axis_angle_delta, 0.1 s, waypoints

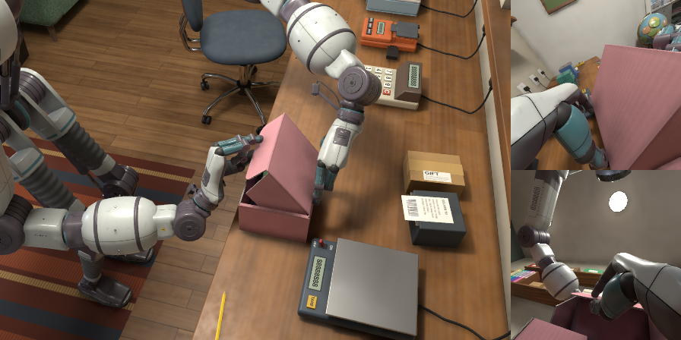R 608 -1 932, 73 66 16, -21 0 98, 0, tips 20 43 153, 25 70 155, 9 56 79. L 772 -5 853, -13 -11 -98, -6 99 -11, 62, tips 19 -2 153, 21 -114 155, 9 -54 91. Base. Camera 835 -764 1743, -19 63 -75, 96 29 0

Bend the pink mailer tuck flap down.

right position: -0.3 -0.1 0.1; rotation: 0.02 -0.99 0.11 0.6; thumb: 0.0 0.0 0.1; index: 0.0 0.0 -0.1; middle: 0.0 0.0 0.0
left position: 0.0 0.0 0.0; rotation: -0.33 0.10 0.94 0.2; gripper: 6.3; thumb: 0.2 0.1 0.0; index: 0.0 0.0 0.1; middle: 0.0 0.0 0.0
base: 0.0 0.0 0.0
